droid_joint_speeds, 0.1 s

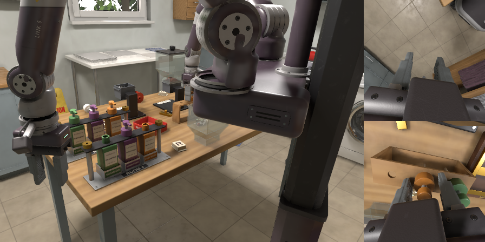R joints 34 51 32 72 1 25 -37, 420 -427 115, 0 0 -100, 4 -100 0, 49. L joints 35 33 39 90 1 18 -101, 364 398 165, 1 0 -100, -91 -41 -1, 41. Torso joints 883. Base. Camera -103 690 521, 41 -82 -40, -88 -46 3

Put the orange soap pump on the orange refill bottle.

[0.00, 0.00, 0.00, 0.00, 0.00, 0.00, 0.00, 0.68, 0.00, 0.00, 0.00, 0.00, 0.00, 0.00, 0.00, 0.56, 0.000, 0.000, 0.000, 0.00]
